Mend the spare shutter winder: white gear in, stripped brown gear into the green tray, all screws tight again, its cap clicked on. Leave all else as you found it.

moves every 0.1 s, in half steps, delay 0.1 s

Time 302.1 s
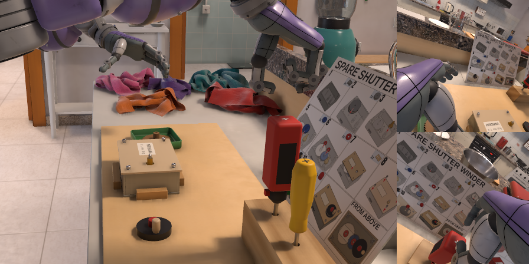C519 R533545416500600500598500520018t517524606i517570608m506543574r490540566e449514369 L464563532517555418402500480096t515529614i521379614m504378615r487377611e359554577

Rt501482517i501522517m498512533r499500525
Rt501472516i503529514m498540547r498527550
Rt499471508i504523506m498559538r497554551
Rt498482501i504511501m500544520r498564530
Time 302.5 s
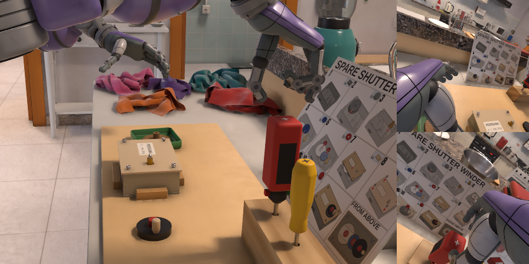C519 R533545416500600500598500520051t518507623i517592625m505554607r489541592e449514369 L464563532517555418402500480096t515529614i521379614m504378615r487377611e359554577

Rt498491498i502506498m500526502r500538507
Rm500511499r500519498
Ri500503499m500508499r500508498
Rt499499500
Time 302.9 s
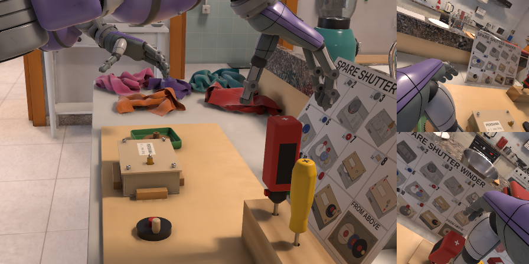C519 R533545416500600500598500520096t516489623i521605624m504602625r488601623e449514369 L464563532517555418402500480096t515529614i521379614m504378615r487377611e359554577

hold
hold
hold
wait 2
R500522500t500505501i500490501m500494500r500494500
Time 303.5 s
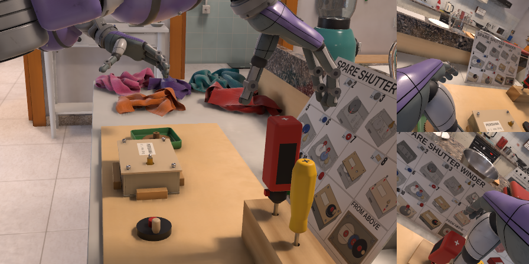C519 R533545416500600500598500520096t515488623i521606624m504606625r487607621e449514369 L464563532517555418402500480096t515529614i521379614m504378615r487377611e359554577

R501546501t500511501i500484501m500489500r500488500e498512491
R501566501t500514501i500485501m500488500r500488500
R500566500t500513500i500488500m500488500r500488500
R500562500t500512500i500494500m500488500r500488500
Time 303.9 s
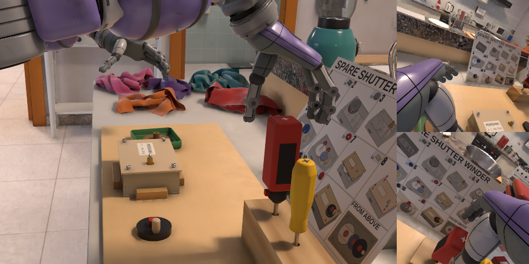C519 R533553417500600500598500520081t515498624i521591625m504597625r488596621e449516368 L464563532517555418402500480096t515529614i521379614m504378615r487377611e359554577

R500550500t500506500i500495500m500489500r500489500
R500528500t500506500i500496500m500495500r500495500
Rt500501500i500499500m500501500r500497500
Rt500510500i500495500m500499500r500499500
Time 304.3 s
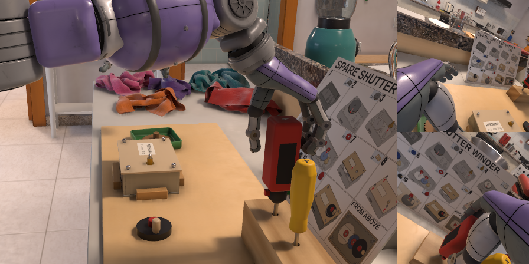C519 R533563417500600500598500520061t515508624i521584625m504584625r488584621e449521367 L464563532517555418402500480096t515529614i521379614m504378615r487377611e359554577

Rt500502500i500499500m500498500
Rt500507500i500495500m500497500r500495500
Rt500501500m500496500
Rt500504500i500495500m500495500r500495500
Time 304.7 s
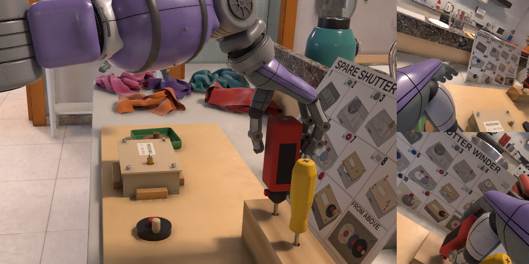C519 R533563417500600500598500520053t515514624i521581625m504583625r488582621e449521367 L464563532517555418402500480096t515529614i521379614m504378615r487377611e359554577

Rt500503500i500495500m500495500r500495500
Rt500504500i500495500m500495500r500495500
Rt500504500i500495500m500495500r500495500
Rt500504500i500495500m500495500r500495500
